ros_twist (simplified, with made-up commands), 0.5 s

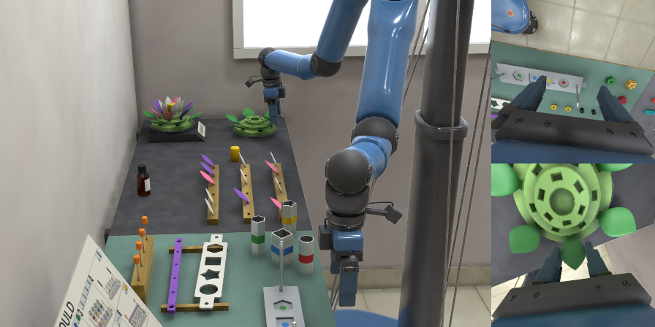R 293 -599 880, -11 1 -99, -25 -97 1, 43. L 255 700 1028, 0 0 -100, 0 100 0, 94. Base. Camera 446 1746 1729, -2 -92 -40, -100 2 -1

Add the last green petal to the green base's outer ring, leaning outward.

right_twist: {linear: {x: -0.002, y: 0.002, z: -0.015}, angular: {x: -0.01, y: -0.04, z: 0.00}}
right_gripper: {position: 0.038}
left_twist: {linear: {x: 0.000, y: 0.000, z: 0.000}, angular: {x: 0.00, y: 0.00, z: 0.00}}
left_gripper: {position: 0.094}
cmd_vel: {linear: {x: 0.000, y: 0.000}, angular: {z: 0.000}}
